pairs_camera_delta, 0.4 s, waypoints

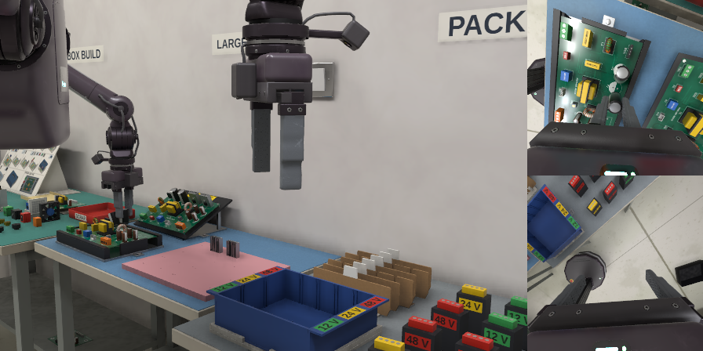R 12 -7 603, 0 99 16, 24 15 -96, 110. L -385 102 1522, 0 99 15, 53 -13 84, 24. Base. Camera 409, 0 -99 -16

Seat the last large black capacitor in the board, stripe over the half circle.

R: position x=+1 y=+0 z=+1 | L: position x=-11 y=+12 z=+10 rotation rx=+0.1 ry=-0.1 rz=+0.2 grip=-6 | base forward=+0 left=+0 turn_left=+0.0
